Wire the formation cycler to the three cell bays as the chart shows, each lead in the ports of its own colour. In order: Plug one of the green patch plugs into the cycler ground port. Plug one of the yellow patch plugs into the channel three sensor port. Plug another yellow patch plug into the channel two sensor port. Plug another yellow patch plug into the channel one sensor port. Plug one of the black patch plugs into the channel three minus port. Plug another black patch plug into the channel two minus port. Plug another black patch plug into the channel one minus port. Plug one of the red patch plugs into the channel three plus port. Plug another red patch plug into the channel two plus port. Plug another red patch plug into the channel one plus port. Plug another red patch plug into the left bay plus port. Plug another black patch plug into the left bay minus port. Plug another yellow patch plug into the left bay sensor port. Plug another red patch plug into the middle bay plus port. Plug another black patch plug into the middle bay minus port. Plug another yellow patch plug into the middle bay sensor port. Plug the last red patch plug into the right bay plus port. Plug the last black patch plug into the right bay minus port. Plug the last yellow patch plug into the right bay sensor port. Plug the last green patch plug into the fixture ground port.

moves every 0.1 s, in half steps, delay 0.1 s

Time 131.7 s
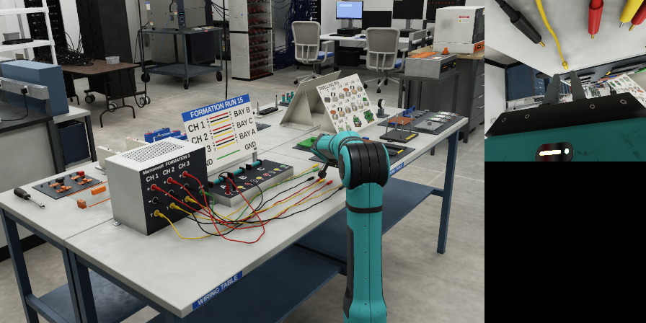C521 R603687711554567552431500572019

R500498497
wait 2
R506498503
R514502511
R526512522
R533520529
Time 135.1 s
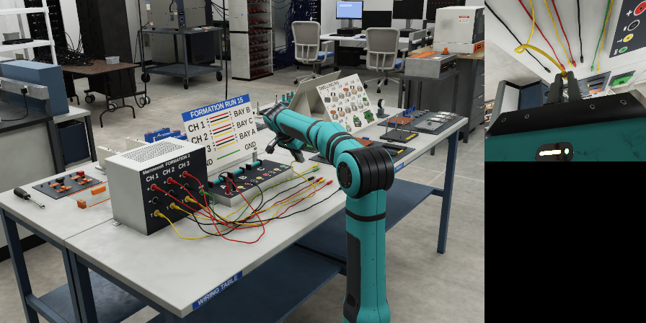C521 R546662684535587534436496576010

R359504471458510561500
R366510480455512564500
R373514491455512564500
R385518500453512567500
R397522511453512567500
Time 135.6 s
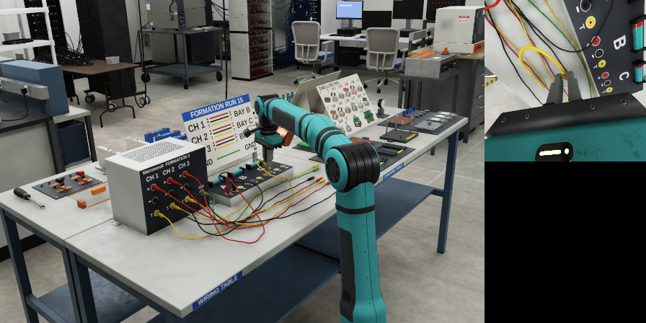C521 R515664678492600502445494583010

R413526521455512568500
R425532528458512563500
R439542530467510550500
R451550528478508533500
R469544520489504517500
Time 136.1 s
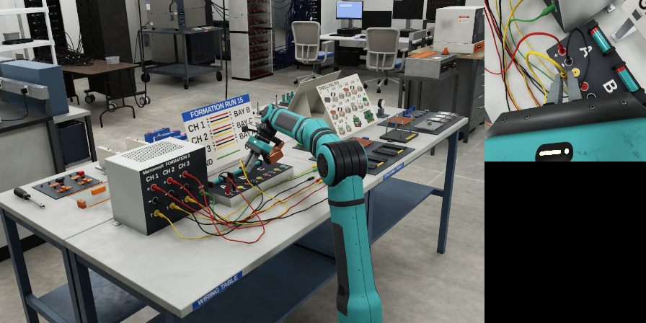C521 R495670683446580473454499589010

R487532509
R497514501
hold
hold
hold
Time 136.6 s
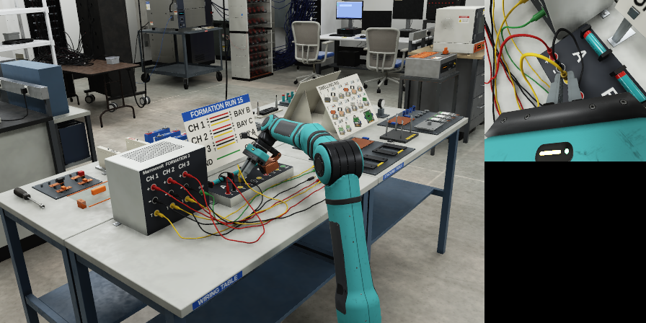C521 R491677685440575471456500590010

hold
R501498498
R499500497
R499504497
R499508497
R501510498
R501510498
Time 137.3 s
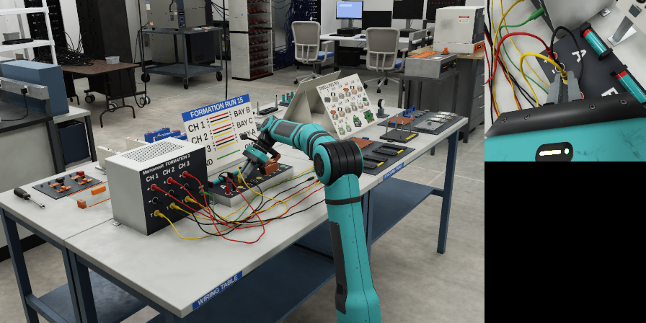C521 R490679686440575471456500590010

R501510498
R500510496
R500510496
R499512497
R499514497
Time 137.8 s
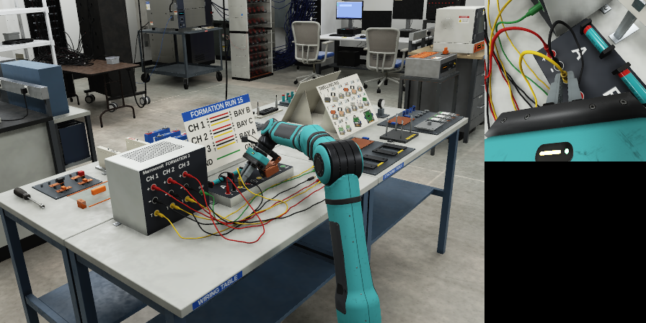C521 R490681686440575471456500590010

R499514497
R499516497
R499516497
hold
R499504497
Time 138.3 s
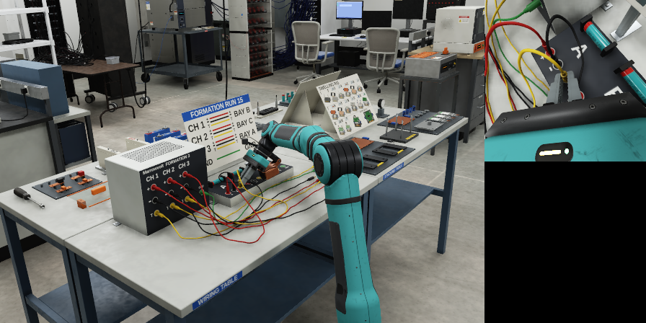C521 R490683686440574470456500590010

R499498497
R499494497
hold
R500492496
hold
hold
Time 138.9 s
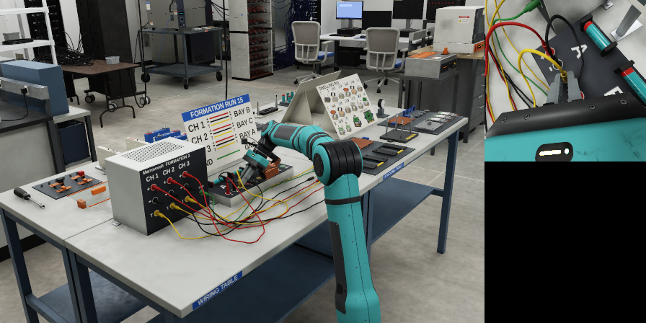C521 R490683686441575470456500590010

R502496496500500500500
hold
hold
hold
R501496498500500500500
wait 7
R501498498500500500510
R501498498500500500509
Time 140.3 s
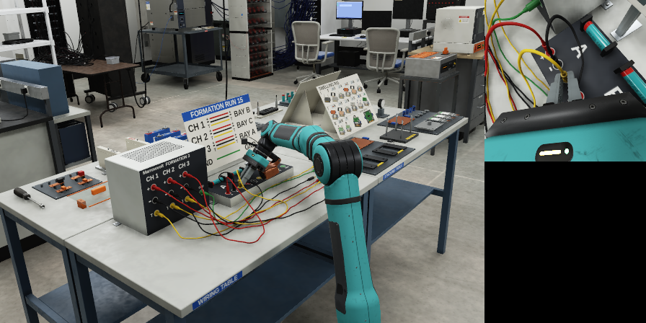C521 R490683686441575471456500590010

R501496498
R505490498
R513480502
R537466511
R563452522503500499500
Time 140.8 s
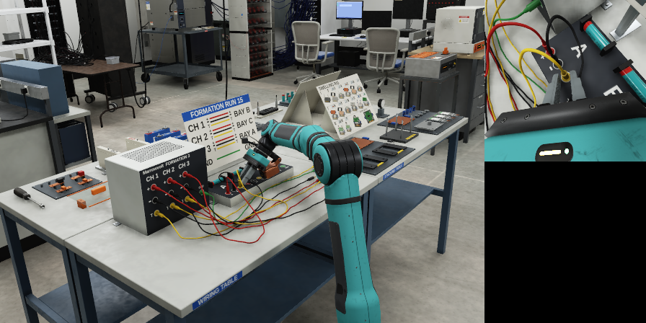C521 R491683686441575471456500590019

R593446532511496487500
R611448537522492473500
R616458535532490458500
R613468534540488449500
R608478531543488441500
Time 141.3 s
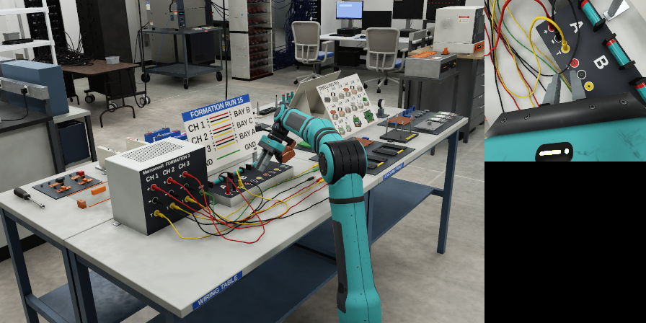C521 R511672693452585478452496588019

R608484532545486441500
R608490530546486439500
R607496529546486439500
R604502528545486439500
R600508526545486439500
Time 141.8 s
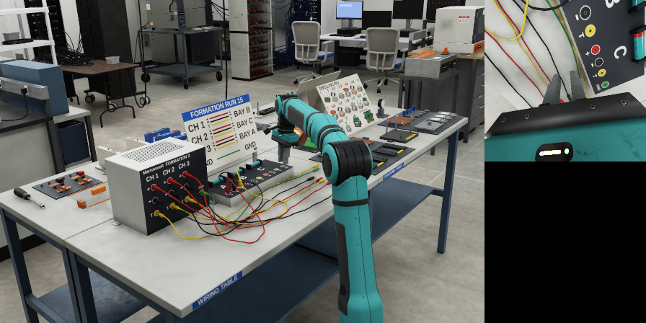C521 R536669701496600507441492580019

R593516524547486437500
R587522521547486438500
R582532519546486439500
R574544517543486442500
R559558514534488457500
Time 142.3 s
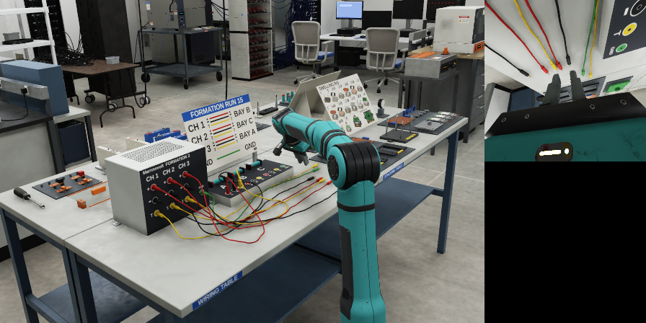C521 R557674707537583541430496571019

R544566508520492475500
R525556504
R513536499
R503514497
hold
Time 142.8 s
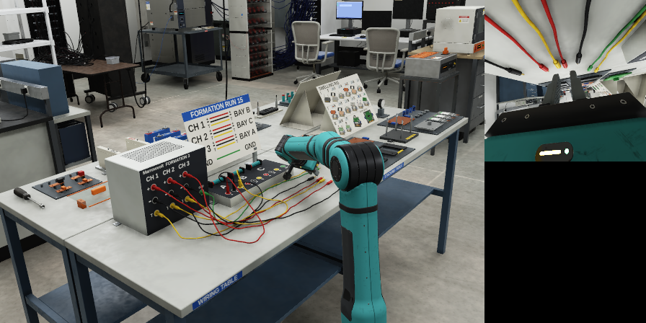C521 R566686709550567555426500567019

hold
R507500505500500500495
R518502517
R532504533
R542508543500498500500
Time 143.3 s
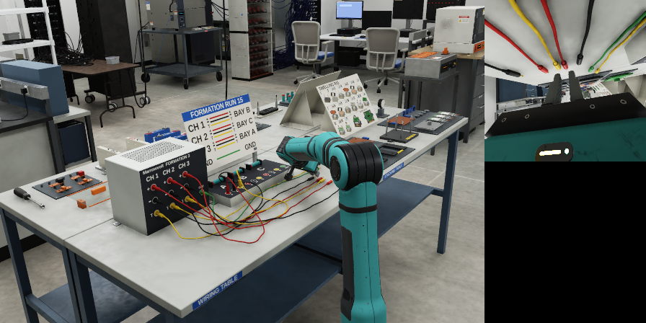C521 R568687711550567555426500567014

R542520543
R533528534
R520526520
R509516508
R503506497
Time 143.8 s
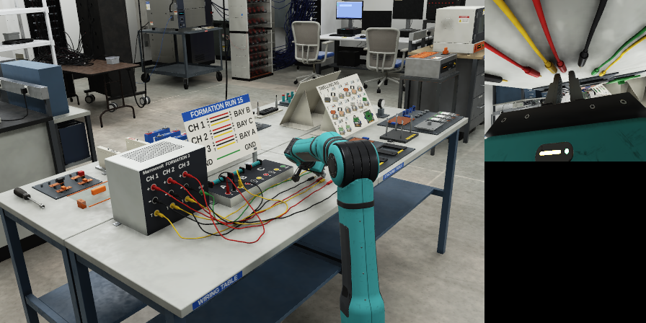C521 R575692719549567555425500566014

hold
R496498498
R490498501
R486500496
R484500490
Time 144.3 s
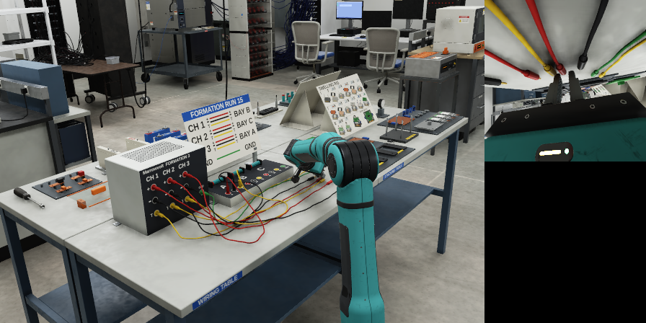C521 R575694720549567555425500566015

R483502483
R484504482
R490506485
R494506490
R498504494
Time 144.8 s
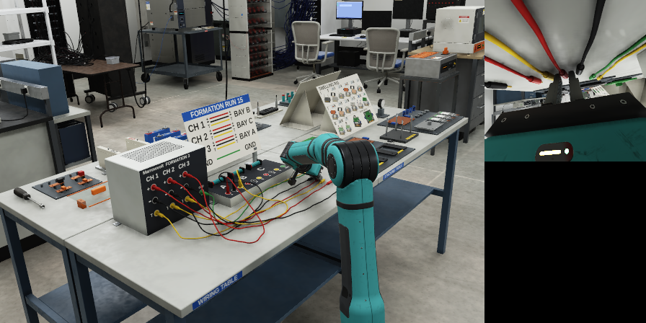C521 R572695717549567555425500566014

R499500496500500500485
hold
R500500497500500500500
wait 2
R500490497
R498476494
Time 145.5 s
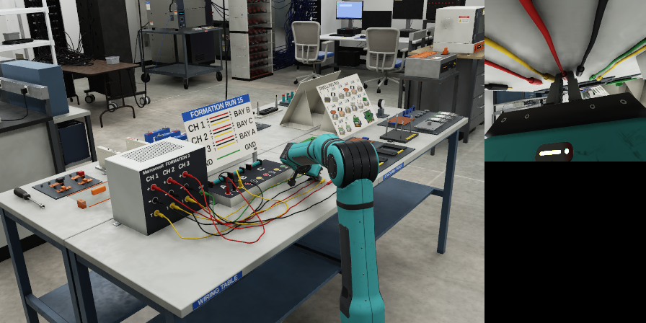C521 R571695717549567556425500566011

R492440488
R480406477
R453386456
R423386437
R397404420498500501500
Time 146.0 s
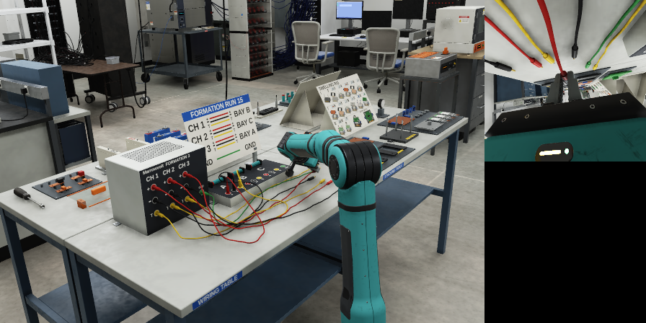C521 R569684715549567556425500566010

R382428414495502507500
R375452418483506523500
R374466427471510539500
R380474439458512555500
R387480450453514561500
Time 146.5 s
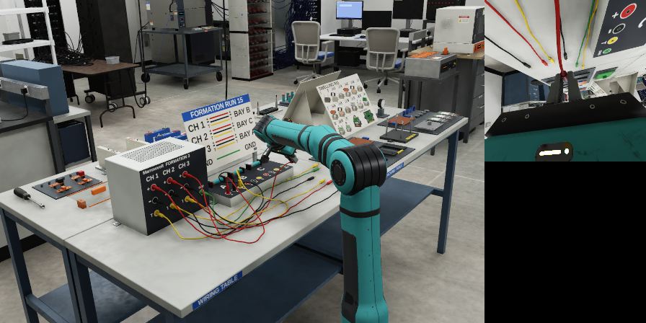C521 R544666697545573551427498568010

R394488461449514565500
R399494473448516566500
R407500484448516567500
R414504493449516567500
R422510503450516568500
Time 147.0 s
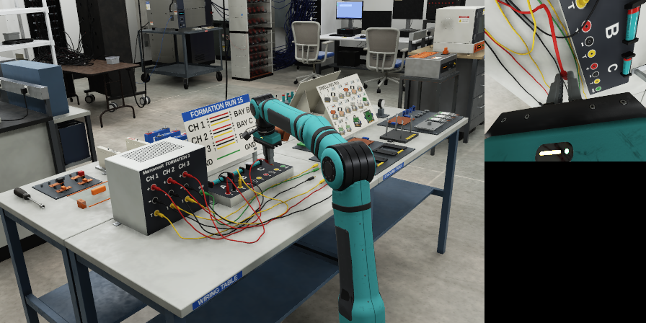C521 R518664688503599512439492579010

R433516511448516568500
R444522518450516567500
R455530524452516565500
R463542524462512550500
R469552524475508534500
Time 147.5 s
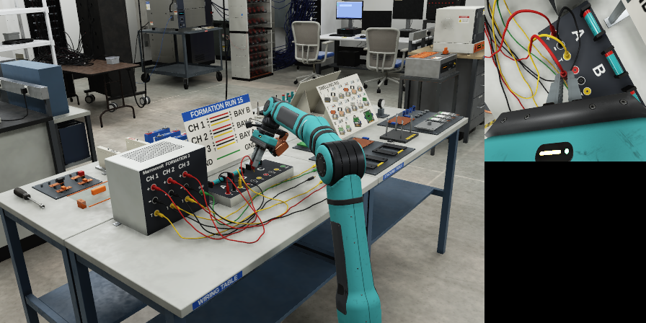C521 R502668690453586478452497588010

R479544514487504516500
R491528504
R500510500499502502500
hold
hold
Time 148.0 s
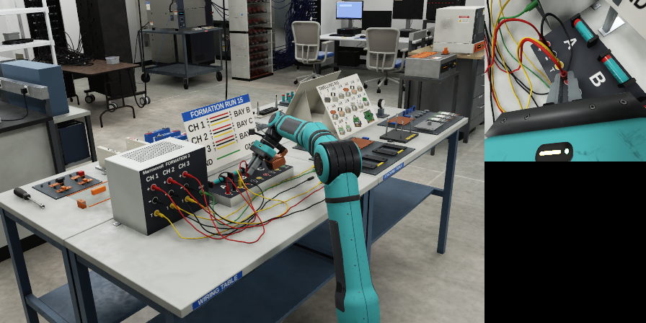C521 R498676694440574470456500590010

hold
hold
R500500496503500499500
R499502497
R499506497504500497500
R501510498
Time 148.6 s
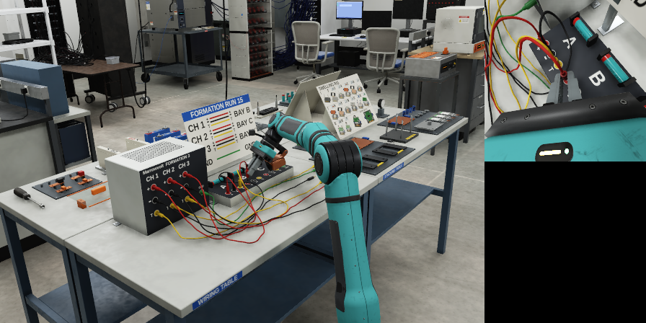C521 R498677694440575471456500590010

R502512496
R502510496
R501510498
R501510498
R501510498
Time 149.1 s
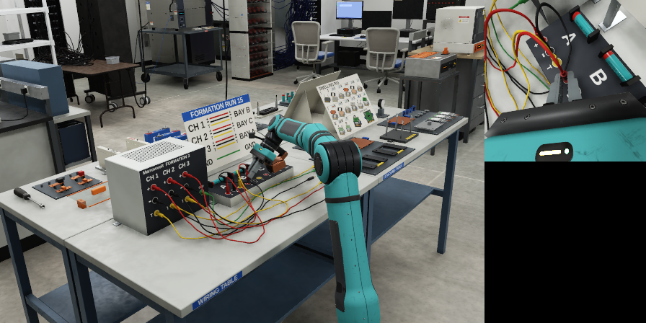C521 R498680694441575471456499590010

R501514498
R501514498
R501514498
R501514498
R501516498
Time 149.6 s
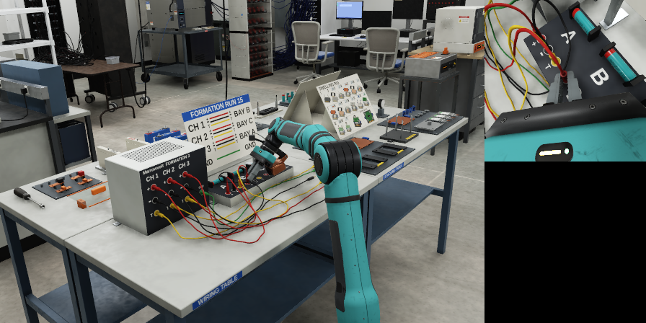C521 R498683694440575471456499590010

R501518498
hold
R501508498
R501502498
R501496498
R501494498
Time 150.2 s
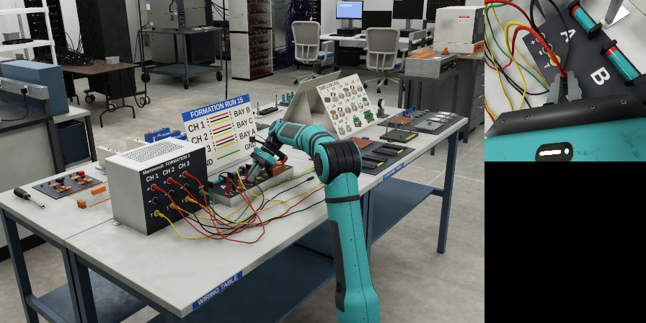C521 R498684694440575471456499590010

hold
hold
R502496496500500500500
hold
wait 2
R502496496500500500510
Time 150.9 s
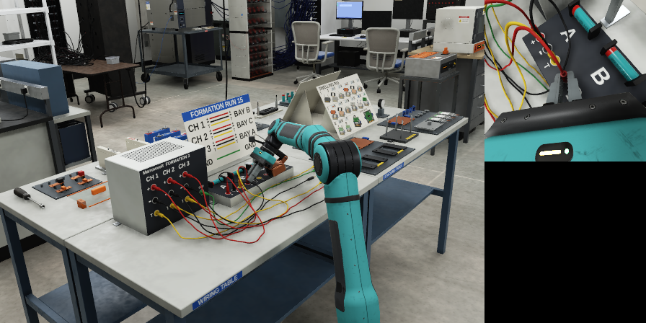C521 R498684694441575471456500590010

R502496496500500500509
hold
hold
R501496498
R508488502
R522476504503500499500
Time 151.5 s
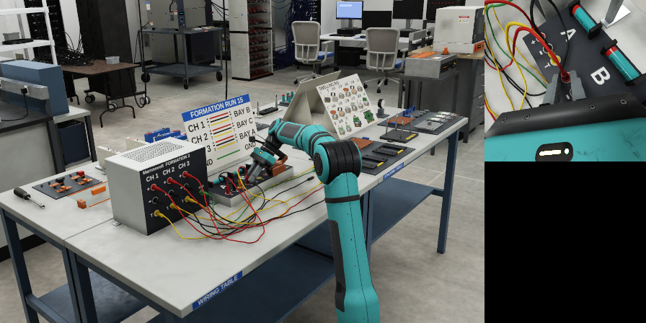C521 R498684694441575471456500590019

R552458508
R583444507507498495500
R612442504515494483500
R629448497528490467500
R630460492537488454500
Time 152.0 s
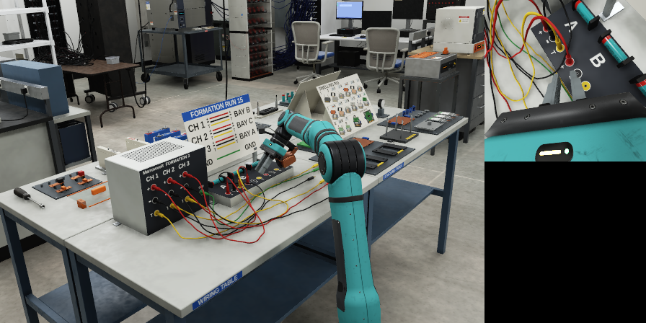C521 R511675696444578473455498589019

R626468488543486446500
R623478484545484440500
R624482484546484439500
R626488482548484441500
R624496479547484440500
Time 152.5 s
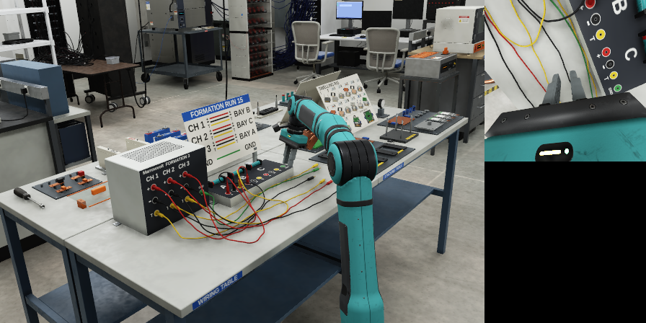C521 R540669694481598498443491582019

R622504477547482440500
R615510475548482438500
R609518476548484439500
R601526477549484439500
R593540478547484442500
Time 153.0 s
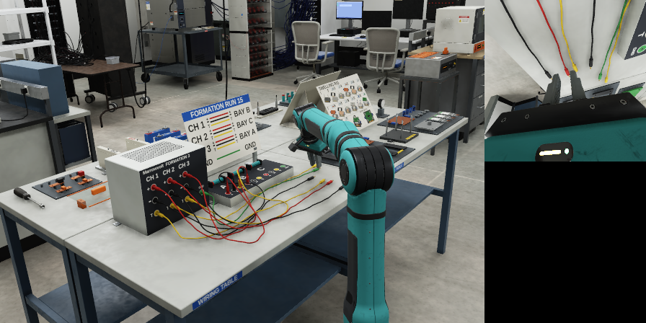C521 R567670689524591533429493570019

R583554477541486451500
R561566481526490466500
R541568487514494483500
R519552492
R508530494
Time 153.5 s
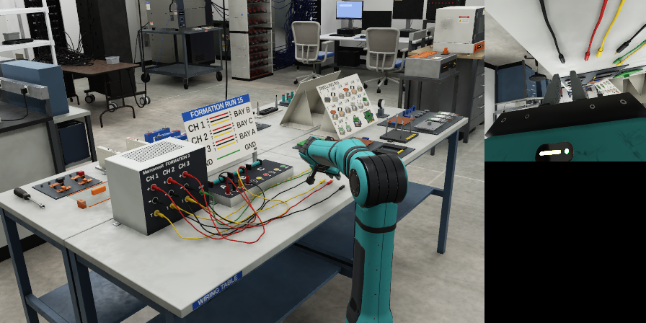C521 R584681686546568557422500563019

R502510496
hold
hold
hold
R507498505
R513502513
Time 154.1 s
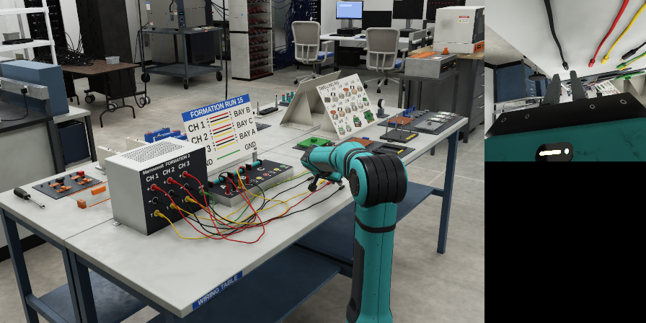C521 R585687685546567558422500562019

R524512527
R529522533
R526534533
R520538522
R510530510
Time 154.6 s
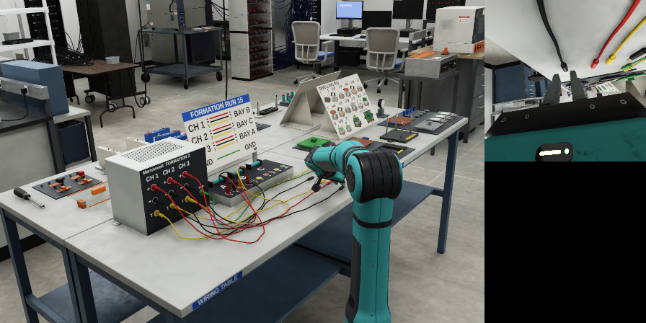C521 R590691691546567558422500562019

R504518502
R500506497
R500500497500500500480
hold
hold
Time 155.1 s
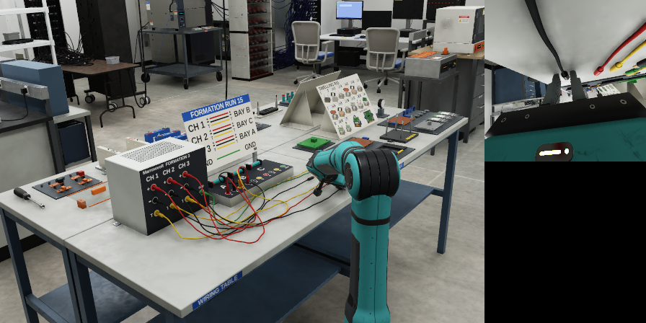C521 R591695693546567558422500562019

hold
hold
R499492498
R498478497
R488444494
R473414491
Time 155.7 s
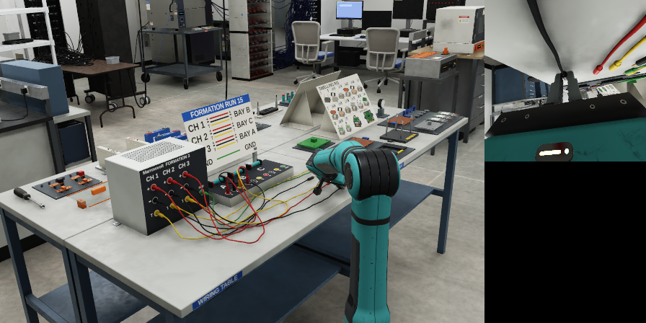C521 R591693693546567558422500562010

R440396486
R412398482
R384414479
R369432479498500504500
R358452482490504513500
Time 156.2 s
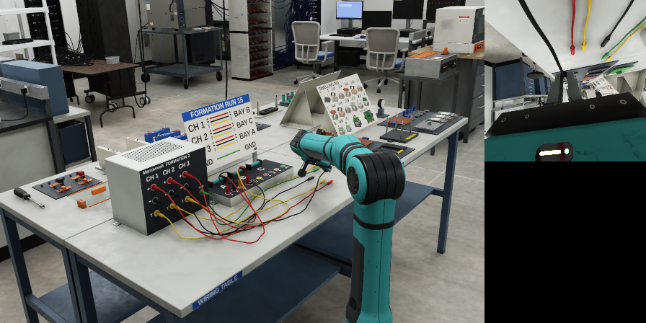C521 R573673690546567558422500562010

R359462486480506526500
R366472492467510539500
R374476498460512549500
R381482502455514555500
R386486506455516557500
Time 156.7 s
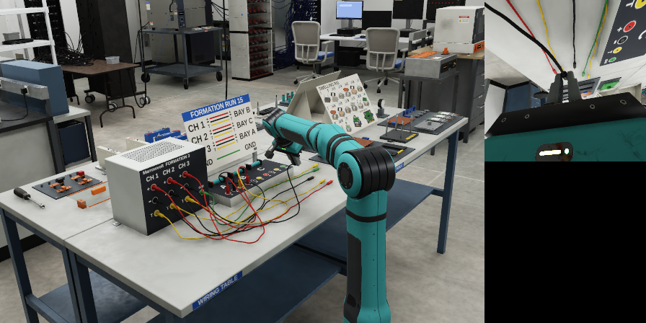C521 R543665688531586540427495568010

R394492510453516558500
R401494515454516559500
R409500520453516560500
R417504524452518559500
R429510525452518561500
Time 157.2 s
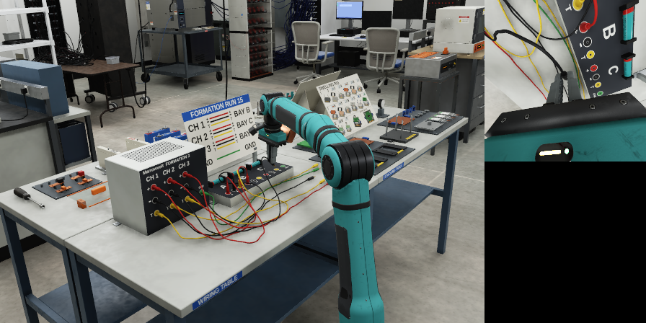C521 R520664691491599504440491579010

R439514530451516561500
R451520530453516560500
R459528531455516557500
R468542527465512544500
R473550524477508529500
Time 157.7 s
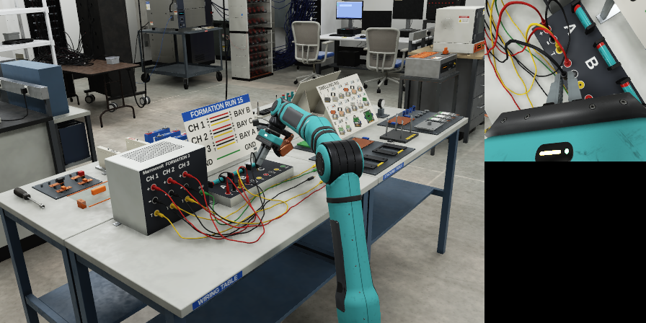C521 R507669698448582475453498588010

R484542514488504514500
R493526505
R499508497
R502502496
R501500498
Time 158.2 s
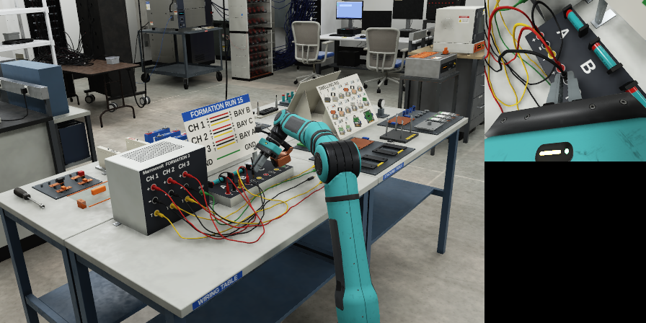C521 R504676700440574470455500590010

hold
hold
hold
R499500497503502499500
R499502497
R499506497503500499500
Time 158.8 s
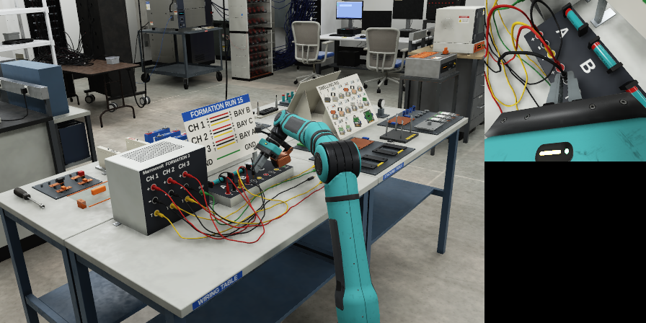C521 R504677701440575471456500590010

R502508496
R502510496
R502510496
R499510497
R499510497
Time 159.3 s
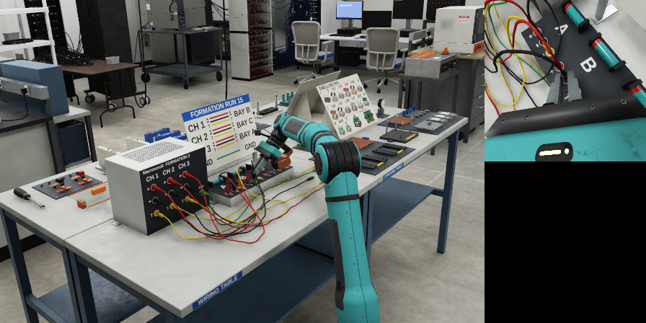C521 R504680700441575471456499590010

R501512498
R501514498
R499516497
R499514497
R499516497
